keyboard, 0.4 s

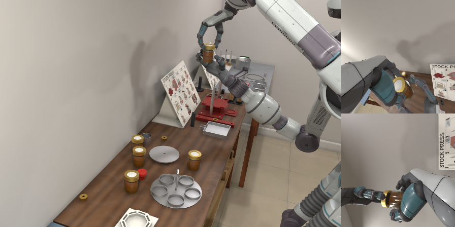R 216 416 1532, -45 -70 -55, -77 -1 64, 68, tips 21 14 153, 34 102 154, 9 103 154. L 210 359 1525, -2 100 -2, 92 3 38, 49, tips 22 -22 153, 34 -91 155, 9 -92 155. Base. Camera 862, 3 43 90, 100 -7 0

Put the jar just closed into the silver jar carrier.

R> f2 w1 x21 thumb 0 1 0 index 0 -5 0 middle 0 -9 0 L> x15 thumb -1 0 -1 middle -1 -1 0
